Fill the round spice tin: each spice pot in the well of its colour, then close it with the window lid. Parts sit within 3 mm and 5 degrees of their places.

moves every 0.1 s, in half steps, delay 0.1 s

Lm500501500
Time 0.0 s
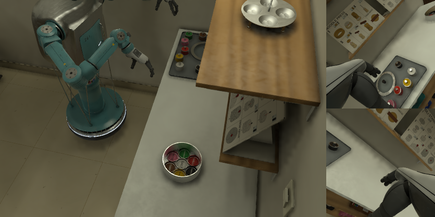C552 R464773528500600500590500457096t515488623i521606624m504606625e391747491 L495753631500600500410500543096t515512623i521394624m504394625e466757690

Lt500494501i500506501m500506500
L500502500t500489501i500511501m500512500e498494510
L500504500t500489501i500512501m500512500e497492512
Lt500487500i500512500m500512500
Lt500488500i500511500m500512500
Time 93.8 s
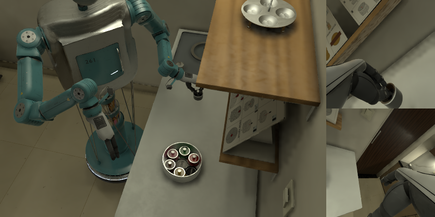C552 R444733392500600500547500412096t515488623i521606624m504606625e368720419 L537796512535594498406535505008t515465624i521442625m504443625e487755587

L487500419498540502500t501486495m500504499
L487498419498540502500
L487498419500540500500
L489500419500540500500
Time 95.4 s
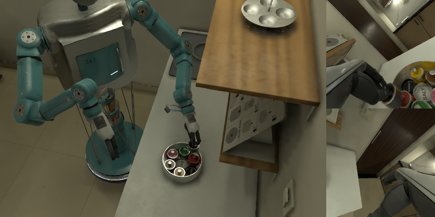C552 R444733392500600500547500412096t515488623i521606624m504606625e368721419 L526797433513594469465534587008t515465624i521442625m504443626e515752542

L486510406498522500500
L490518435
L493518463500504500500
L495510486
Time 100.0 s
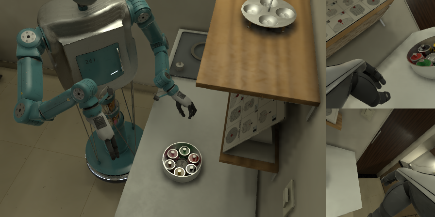C552 R444733392500600500547500412096t515488623i521606624m504606625e368720419 L521802476518596479413526543019t515470624i521436626m504436626e486764571

L500502574501462506500e461498531
L498502574501462506500e460498527
L498502574501462506500
L498500572502462504500
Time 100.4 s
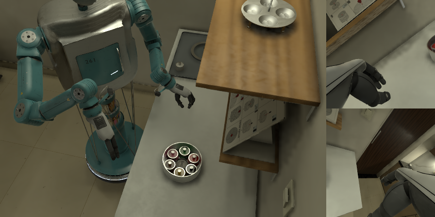C552 R444733392500600500547500412096t515488623i521606624m504606625e368721419 L520803494519597485403521514019t515470624i521436626m504436626e477763577

L500500572502462504500
L500502574501462506500
L500500574501462506500e466492519
L498500574501462506500e468492517
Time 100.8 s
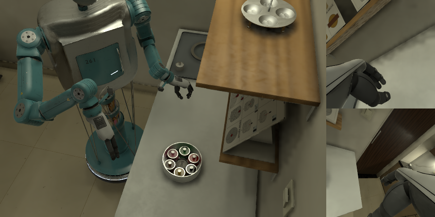C552 R444733392500600500547500412096t515488623i521606624m504606625e368721419 L519803510518598491402516486019t515470624i521436626m504436626e467762582

L500500574501462506500e467490515
L499500576501462506500e482486521
L499500576501462506500e496484526
L499500578501462506500e490484523
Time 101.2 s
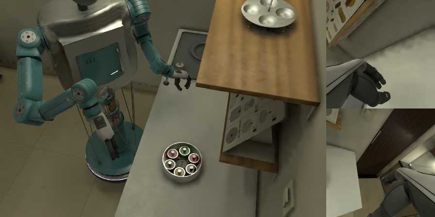C552 R444733392500600500547500412096t515488623i521606624m504606625e368720419 L519803524515599495408513463019t515470624i521436626m504436626e461760586

L499500580501462506500e484482523
L499500584501462506500e495476530
L501500586502462504500e493476530
L500500588501462506500e484476527
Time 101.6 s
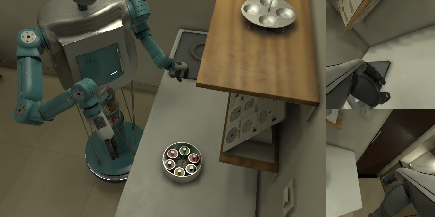C552 R443733392500600500547500412096t515488623i521606624m504606625e368720419 L518802544511599500423509436019t515470624i521436626m504436626e459755592

L498500594501462506500e491468533
L499500600501462506500e491464537
L501502606501462506500e479464532
L499502608501464506500e468468523
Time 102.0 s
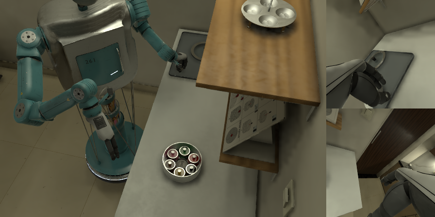C552 R444733392500600500547500412096t515488623i521606624m504606625e368721419 L517803564506600503444506418019t516470624i521436626m504436626e457749600

L499508606502468504500e466470521
L499516600502474504500e473474516
L500524574502484502500e481482510
L500528544502492500500e490492503
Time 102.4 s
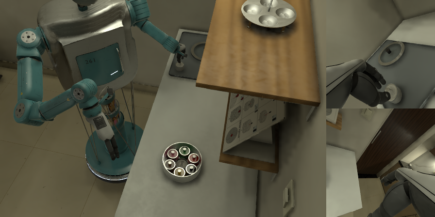C552 R444733392500600500547500412096t515488623i521606624m504606625e368721419 L516805586502600504462504407019t516470624i521436626m504436626e450742604

L498520518
L499508506
hold
hold
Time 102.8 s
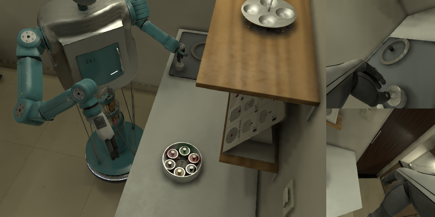C552 R444733392500600500547500412096t515488623i521606624m504606625e368720419 L516809590502600505464505407019t516470624i521436626m504436626e448741604

hold
L500520498
L500540496
L500544498
L500534500
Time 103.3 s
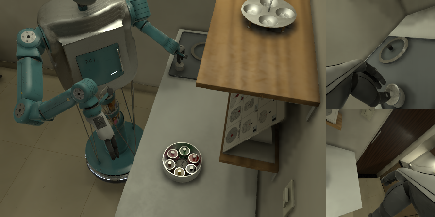C552 R444733392500600500547500412096t515488623i521606624m504606625e368720419 L516813590502600505464505407019t516470624i521436626m504436626e449743603

L500518500
hold
hold
Lt500497500i500504500m501504500
L500500500t500495500i500506500m501506500
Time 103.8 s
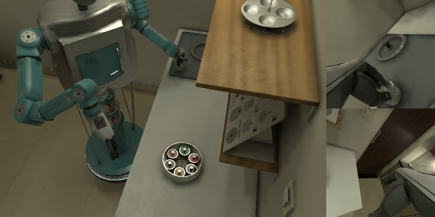C552 R444733392500600500547500412096t515488623i521606624m504606625e368720419 L516817590502600505464505407019t516470624i521436626m504436626e449745602

Li500506500m500506500
Lt500495500i500507500m500506500
Lt499500500i500502500m500506500
Lt500497499i500503499m500502499
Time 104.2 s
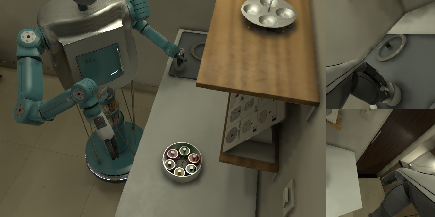C552 R444733392500600500547500412096t515488623i521606624m504606625e368720419 L516817590502600505464505407011t516467625i521441626m504441626e449745602

Lt500492497i499505497m500502498
Lt501486496i499508497m500503498
L500496500t501489497i499506498m500503498
L500478500e503490510
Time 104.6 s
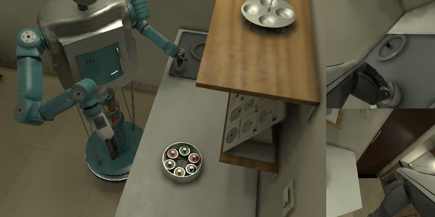C552 R444733392500600500547500412096t515488623i521606624m504606625e368720419 L516817590502600505464505407008t515466624i521442625m504443626e449745602

L500458498i500507498e503482516
L503432490500506500500
L506414476500514500500
L513424445500522500500t501489496i499508497m501504498
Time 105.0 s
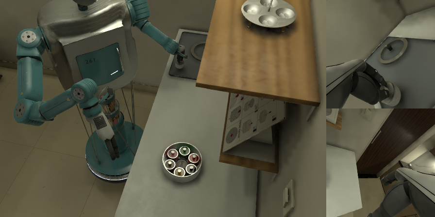C552 R444733392500600500547500412096t515488623i521606624m504606625e368720419 L517809589502600505463505407008t516465624i521442626m504443625e449741604

L519446415500528502500t501488496i499508497e550512500
L527470396500532502500m501505498e569530488
L527486392500534500500e574536476
L528496390500536500500e573538468
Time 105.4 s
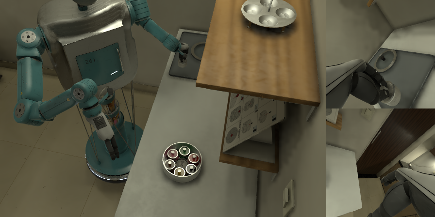C552 R444733392500600500547500412096t515488623i521606624m504606625e368721419 L521797573503600504446505416007t516465624i521443626m504443625e458743605

L525500392500538500500e571534464
L525502398500538500500e568530462
L523500402498538500500e564524461
L520500403498540502500e562520461
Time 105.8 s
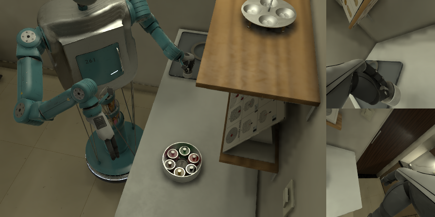C552 R444733392500600500547500412096t515488623i521606624m504606625e368720419 L527796551504600504425506434007t516465624i521443626m504443626e473750598

L520500407500540500500e558516461
L518498409500538500500e552514458
L516498411498538500500e548510458
L514498411498540502500e546508460
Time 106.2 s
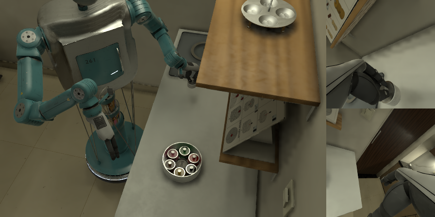C552 R444733392500600500547500412096t515488623i521606624m504606625e368720419 L531796531505600503410506457007t516465624i521443626m504443626e485754589

L514500413498540502500e544508458
L512500413498538500500e542506457
L510500413498538500500
L508498412498538500500
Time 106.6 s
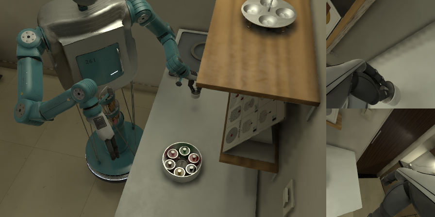C552 R444733392500600500547500412096t515488623i521606624m504606625e368721419 L535796512505600501401505484007t516465624i521443626m504443626e495756580

L506498412500540500500
L504500410500540500500
L502500410498538500500
L498498409498538502500
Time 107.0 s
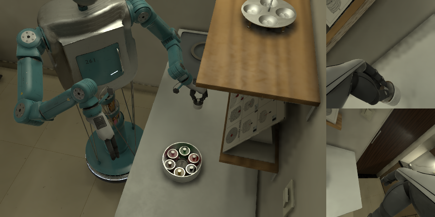C552 R444733392500600500547500412096t515488623i521606624m504606625e368721419 L536796494505600500401505513007t516465624i521443626m504443626e502757570

L494498407498540502500e525496446
L488498405498540500500e523496444
L484500404498538500500
L476500402498538500500
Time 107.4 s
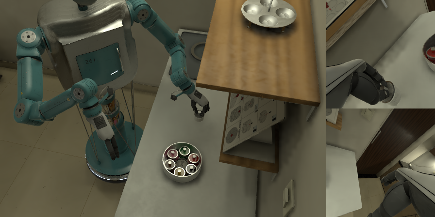C552 R444733392500600500547500412096t515488623i521606624m504606625e368720419 L536796474505600499409505540007t516465624i521443625m504443626e507757558

L468498401498538500500
L456498402500538500500
L448500401500538500500
L444500401498536502500
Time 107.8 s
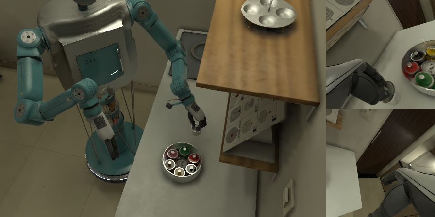C552 R444733392500600500547500412096t515488623i521606624m504606625e368720419 L530796453504600498423505564007t516465624i521443626m504443626e508757543

L442500403498532502500
L444504407498526500500
L447510413498522500500
L462518434500514500500
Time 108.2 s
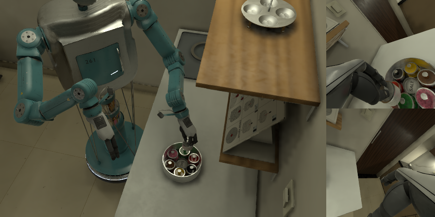C552 R444733392500600500547500412096t515488623i521606624m504606625e368720419 L518797432503600496440505580007t516465624i521443626m504443626e505757526

L476522458500508500500
L488516481
hold
hold
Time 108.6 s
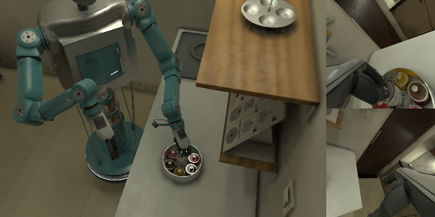C552 R444733392500600500547500412096t515488623i521606624m504606625e368720419 L512801422503600496446505584007t516465624i521443626m504443626e500756517

hold
hold
L504518500
L504540500
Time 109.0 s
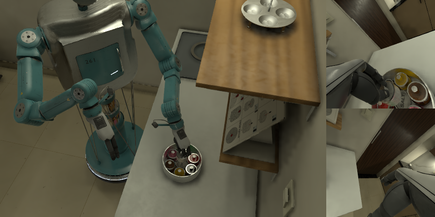C552 R444733392500600500547500412096t515488623i521606624m504606625e368721419 L512801422503600496446505584007t516465624i521443625m504443626e500756518

L502560500
L500566500
L500558500e490502495
L500542500
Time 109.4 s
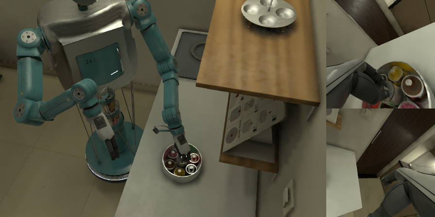C552 R444733392500600500547500412096t515488623i521606624m504606625e368721419 L513812422503600496446505584007t516465624i521443626m504443626e498757517

L500520500
hold
hold
L500500500
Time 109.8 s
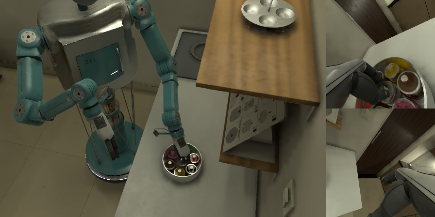C552 R444733392500600500547500412096t515488623i521606624m504606625e368720419 L513817422503600496446505584007t516465624i521443625m504443626e497757516

hold
Lt501494498i500504499m500502499
Lt499500500i500501500m500501500
Lt500501500i500499500m500499500
Lt500501500i500498500m500498500
Lt500502500i500497500m500497500
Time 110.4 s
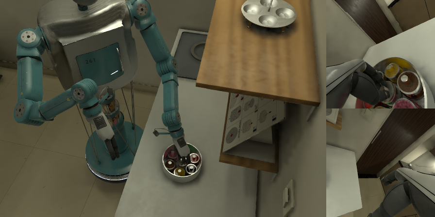C552 R444733392500600500547500412096t515488623i521606624m504606625e368720419 L513817422503600496446505584010t516467624i522442626m504442626e497757516

Lt500503500i500497500m500497500
Lt500508500i500490500m500490500
Lt500512500i500487500m500487500
Lt500510500
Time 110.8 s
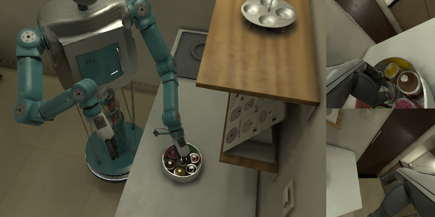C552 R444733392500600500547500412096t515488623i521606624m504606625e368720419 L513817422503600496446505584022t515472624i522435626m504435626e497757516

hold
hold
hold
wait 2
L500490500
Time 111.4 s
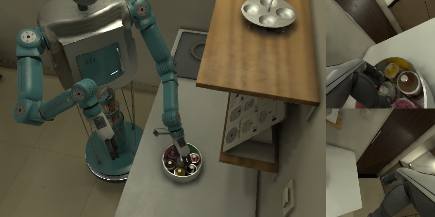C552 R444733392500600500547500412096t515488623i521606624m504606625e368720419 L513817422503600496446505584038t515480624i522427626m504427626e497757516

L500470500
L505448512500496500500
L511434537500490500500
L516442566500482500500
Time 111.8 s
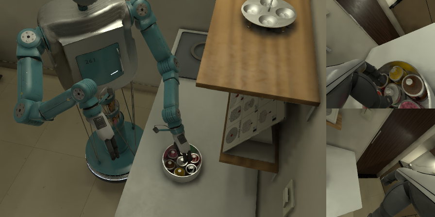C552 R444733392500600500547500412096t515488623i521606624m504606625e368720419 L514809423503600496444505583038t515480624i522427626m504427626e498757518

L522464590500476500500
L527484607500472500500
L528496613502468500500
L528500613502464500500e509506587
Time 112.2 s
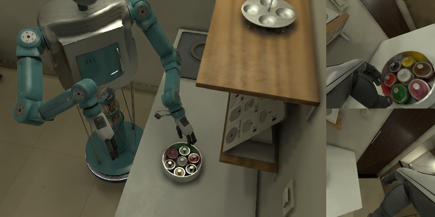C552 R444733392500600500547500412096t515488623i521606624m504606625e368721419 L518802443504600496431506572038t515480624i522427626m504427626e502760534

L528502613502462500500
L529502611500462500500
L529504607500460500500
L527502603502460500500
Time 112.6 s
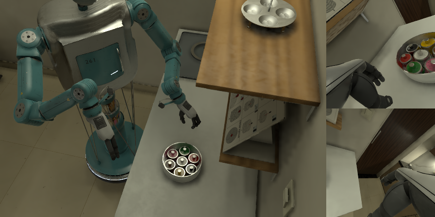C552 R444733392500600500547500412096t515488623i521606624m504606625e368721419 L522802463504600497416505554038t515480624i522427626m504427626e502761552

L525502601502460500500
L524502596502460500500
L524502594502460500500e489488557
L524500592502462500500
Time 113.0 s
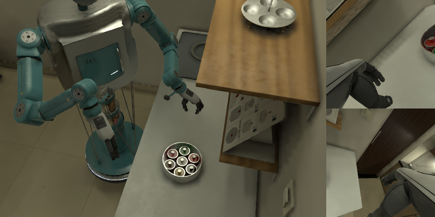C552 R444733392500600500547500412096t515488623i521606624m504606625e368721419 L528803487505600498403505524038t515480624i522427626m504427626e499760566

L524500590502462500500
L522502588502460500500
L521502586500460498500
L521502586500460498500
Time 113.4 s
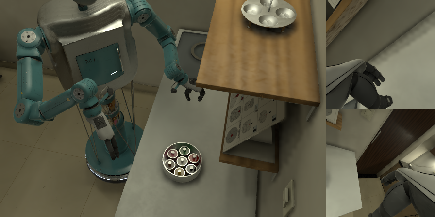C552 R444733392500600500547500412096t515488623i521606624m504606625e368720419 L532803504504600500400504499038t515480624i522427626m504427626e495757577

L521500586502462500500
L523500586502462500500e481486536
L523500586502462500500e481486534
L523500586502460500500e477490530
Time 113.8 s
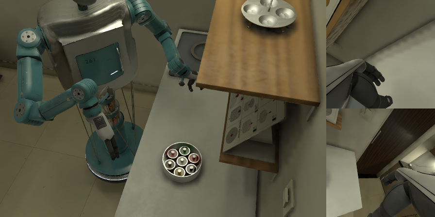C552 R444733392500600500547500412096t515488623i521606624m504606625e368720419 L537803525505600501405505468038t515480624i522427626m504427626e490755586

L521500586500460500500e473492528
L523500586500460498500e474490526
L522502588502462500500
L522500588502462500500
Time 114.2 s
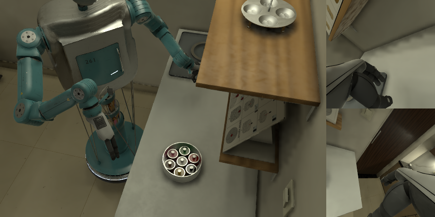C552 R444733392500600500547500412096t515488623i521606624m504606625e368721419 L540803541504600502417505445038t515480624i522427626m504427626e484752592

L522500590502462500500
L522500590500460498500
L522500592500460500500e487492513
L524500596502462500500e493492513
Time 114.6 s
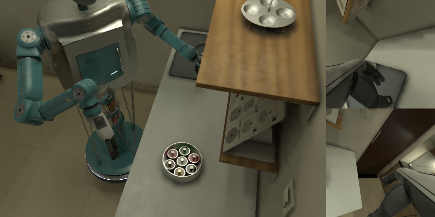C552 R444733392500600500547500412096t515488623i521606624m504606625e368720419 L545803560503600503435504424038t515480624i522427626m504427626e479751595

L526500599502462500500e495494510
L525500603500462500500e497494508
L527500605500462498500e503492506
L529500609502462498500e510492505
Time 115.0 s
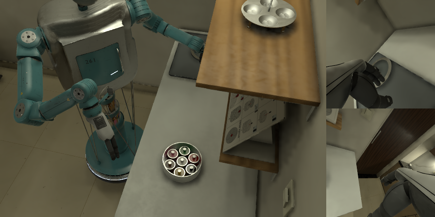C552 R444733392500600500547500412096t515488623i521606624m504606625e368721419 L550803584501600504462504407038t515480624i522427626m504427626e478750598

L529500609502464500500e518490504
L529500609502466500500e522488504
L529502611502468500500e528486504
L529510607500472498500
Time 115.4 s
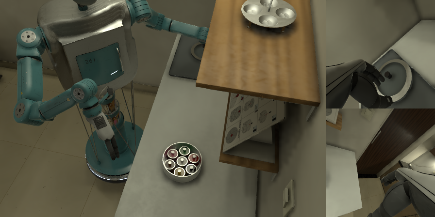C552 R444733392500600500547500412096t515488623i521606624m504606625e368720419 L555803607500600505488505401038t515480624i522427626m504427626e481747599

L525522601500476498500
L519534578502484500500
L512542547502492500500
L506534521
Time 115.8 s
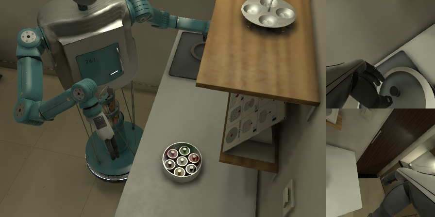C552 R444733392500600500547500412096t515488623i521606624m504606625e368720419 L559808627499600504504504400038t515480624i522427626m504427626e488745598

L501518506
L502504500
hold
hold
L502512498
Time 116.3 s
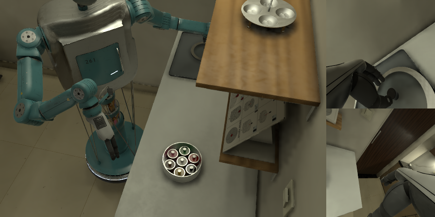C552 R444733392500600500547500412096t515488623i521606624m504606625e368720419 L560812628500600505504505400038t515480624i522427626m504427626e490746596

L502524498
L502536498
L500540500
L500536500
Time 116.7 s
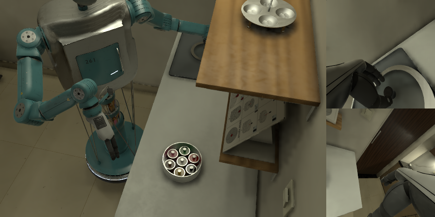C552 R444733392500600500547500412096t515488623i521606624m504606625e368720419 L560816628499600505504505400038t515480624i522427626m504427626e491747594

L500526500
L500514500
hold
hold
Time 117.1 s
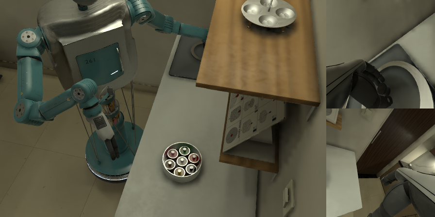C552 R444733392500600500547500412096t515488623i521606624m504606625e368720419 L560822628500600505504505400038t515480624i522427626m504427626e493749592

hold
Lt500494500i499507500m500506500
hold
Li500507500m500506500
Lt500495500i500507499m500506499
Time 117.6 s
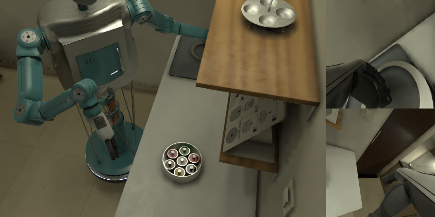C552 R444733392500600500547500412096t515488623i521606624m504606625e368720419 L560822628500600505504505400028t515475624i521433626m504432626e493749592

Lt500496500i500507500m500506500
Lt500496500i500506500m500506500
Lt499500500i500500499m500505500
Lt500499499i500503499m500501499
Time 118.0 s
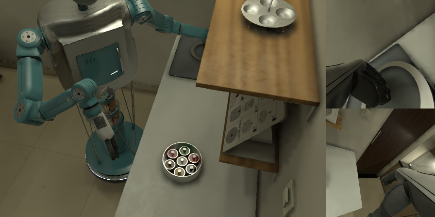C552 R444733392500600500547500412096t515488623i521606624m504606625e368720419 L560822628500600505504505400020t516472625i521438626m504438626e493749592

Lt500489497i499508497m500503498
Lt502479494i499514496m500505497
hold
Lm500506498
